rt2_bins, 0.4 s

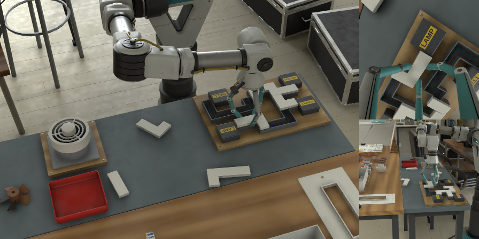R 412 126 42, 1 1 -100, -100 -4 -1, 40, tips 0 -28 199, 22 13 199, -22 12 199. Camera 1679 -414 1372, -69 17 -70, 27 96 -3

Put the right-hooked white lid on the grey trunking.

0 128 128 127 128 128 128 194 128 121 129 131 132 129 125 132 129
